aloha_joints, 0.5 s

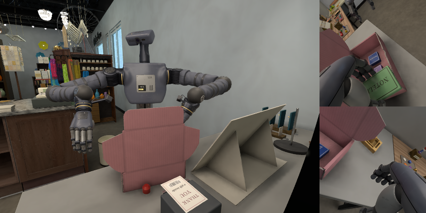R joints 57 62 -61 114 52 -67 43, 543 -261 983, 0 0 -100, 99 15 0, 67, tips 15 5 124, 21 87 125, 4 88 125, -12 88 121, -27 90 109. L joints 81 40 -90 94 98 -51 -27, 540 79 971, 0 0 -100, -26 96 0, 54, tips 15 -9 124, 21 -77 125, 4 -77 125, -12 -77 121, -28 -73 109. Torso joints 738. Base. Camera 1146 -72 1262, -96 15 -21, 16 99 0
[1.408, 0.703, -1.562, 1.647, 1.716, -0.890, -0.464, 0.56, 0.015, -0.009, 0.124, 0.021, -0.077, 0.125, 0.004, -0.077, 0.125, -0.012, -0.077, 0.121, -0.028, -0.073, 0.109, 0.990, 1.075, -1.056, 1.989, 0.902, -1.172, 0.743, 0.70, 0.015, 0.005, 0.124, 0.021, 0.087, 0.125, 0.004, 0.088, 0.125, -0.012, 0.088, 0.121, -0.027, 0.090, 0.109, 0.738, 0.000, 0.000, 0.000]

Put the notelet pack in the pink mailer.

[1.410, 0.397, -1.541, 1.369, 1.748, -0.928, -0.546, 0.40, 0.014, -0.022, 0.123, 0.021, -0.070, 0.124, 0.004, -0.073, 0.124, -0.012, -0.074, 0.121, -0.028, -0.073, 0.109, 0.992, 1.075, -1.055, 1.990, 0.905, -1.175, 0.743, 0.70, 0.015, 0.006, 0.124, 0.021, 0.087, 0.125, 0.004, 0.088, 0.125, -0.012, 0.088, 0.121, -0.027, 0.091, 0.109, 0.737, 0.000, 0.000, 0.000]
